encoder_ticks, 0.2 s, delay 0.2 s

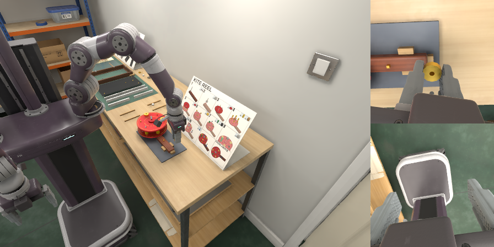R joints -17 18 29 119 0 14 17, 334 -104 100, 0 0 -100, 0 -100 0, 94. L joints 47 24 35 91 0 29 29, 321 473 99, 1 1 -100, 97 -23 1, 24. Torso joints 721. Base. Camera 896 93 755, -62 46 -64, 60 80 0
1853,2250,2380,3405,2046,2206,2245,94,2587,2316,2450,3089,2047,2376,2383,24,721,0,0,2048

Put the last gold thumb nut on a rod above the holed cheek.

1853,2250,2380,3405,2046,2205,2245,94,2644,2200,2491,3220,2047,2329,2710,1,721,0,0,2048
